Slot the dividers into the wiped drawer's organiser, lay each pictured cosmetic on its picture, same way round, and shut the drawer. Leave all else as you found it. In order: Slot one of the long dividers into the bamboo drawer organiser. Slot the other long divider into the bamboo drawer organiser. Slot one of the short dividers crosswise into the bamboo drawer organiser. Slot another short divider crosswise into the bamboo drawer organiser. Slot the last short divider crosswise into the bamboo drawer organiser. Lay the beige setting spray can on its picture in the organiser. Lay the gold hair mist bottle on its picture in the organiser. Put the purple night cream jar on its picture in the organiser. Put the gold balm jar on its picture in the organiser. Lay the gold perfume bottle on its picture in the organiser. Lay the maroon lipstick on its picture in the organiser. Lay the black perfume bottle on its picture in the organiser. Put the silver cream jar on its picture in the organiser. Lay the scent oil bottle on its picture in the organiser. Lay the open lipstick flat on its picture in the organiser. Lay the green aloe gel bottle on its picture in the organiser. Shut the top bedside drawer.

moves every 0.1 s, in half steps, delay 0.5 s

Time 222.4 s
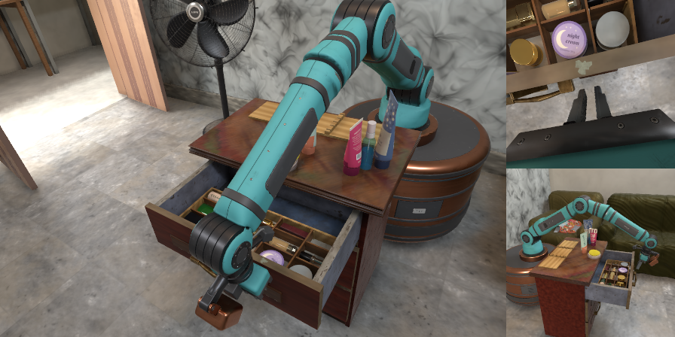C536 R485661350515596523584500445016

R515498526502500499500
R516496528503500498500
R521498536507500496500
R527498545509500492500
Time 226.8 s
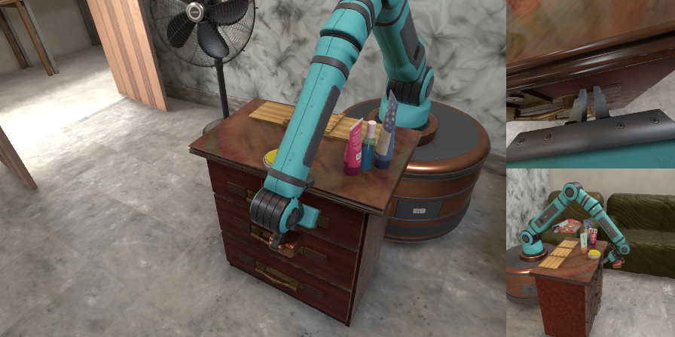C536 R523661409541567562583500445013

R499498503
hold
hold
R490498488501500497514
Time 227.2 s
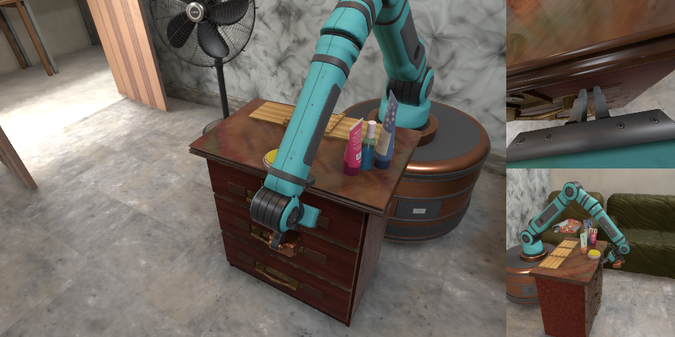C536 R523661409540568562583500445013

R479494468501500497540
R464482445502500499532
R454466430500500500536
R449454423
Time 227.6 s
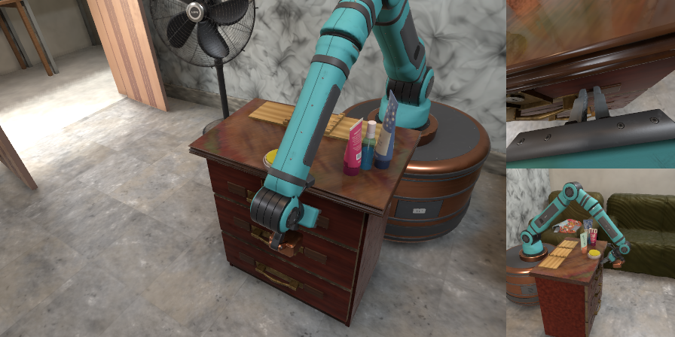C536 R523660409540567562583500445013

R450448428500500500513
R460456440
R473466458
R485478477
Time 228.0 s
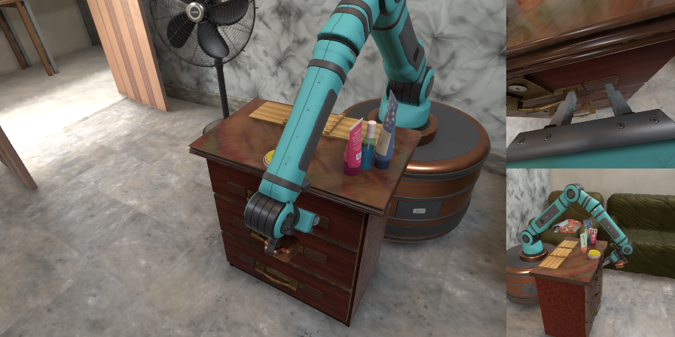C536 R520660405541567562583500445056

hold
hold
hold
hold
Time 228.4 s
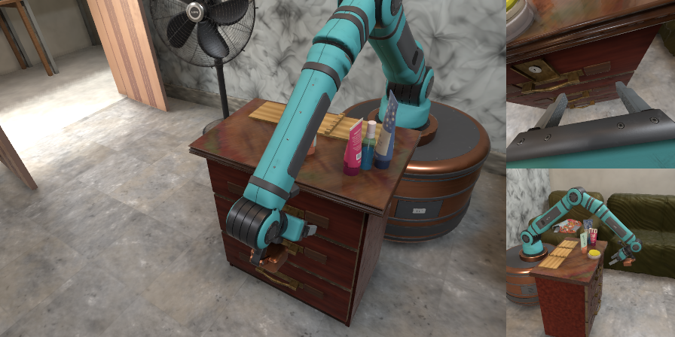C536 R512653393541567562584500445090

hold
hold
hold
hold
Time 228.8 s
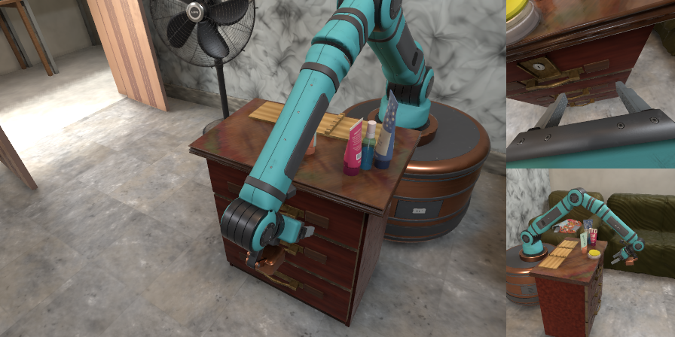C536 R510651390541567562584500445090

hold
hold
hold
hold
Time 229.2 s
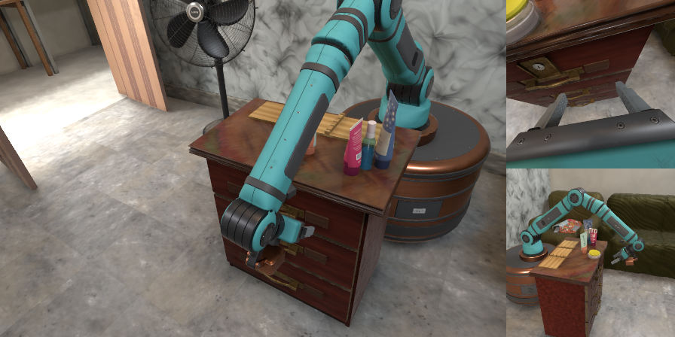C536 R510651390541566562584500445090

hold
hold
hold
hold
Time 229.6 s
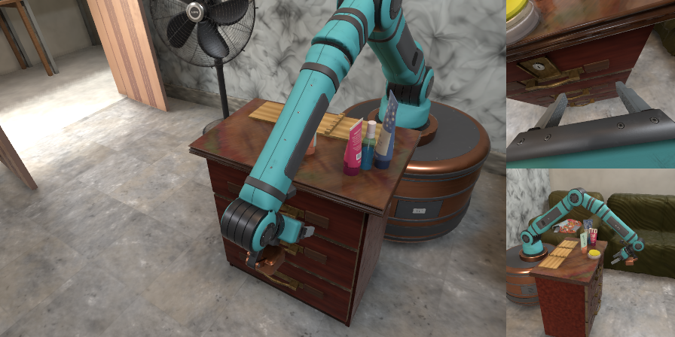C536 R510651390541566562584500445090

done
